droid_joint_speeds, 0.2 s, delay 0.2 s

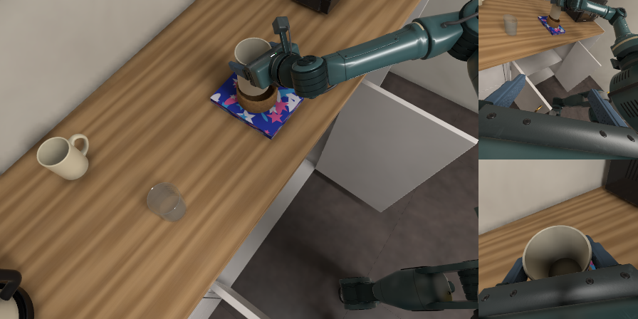R joints 41 100 -48 104 -148 66 86, 422 -681 1067, 43 -77 -47, -87 -50 1, 84. L joints 75 39 -41 92 -55 89 -28, 439 92 1197, -19 -84 -51, -97 9 21, 110. Torso joints 392. Camera 485 -162 1625, -1 -42 -91, -99 13 -5

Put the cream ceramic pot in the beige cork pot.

[-0.01, 0.00, 0.00, 0.00, -0.01, -0.01, 0.01, 0.31, 0.00, 0.00, 0.00, 0.01, 0.00, 0.00, 0.00, 0.00, 0.000]
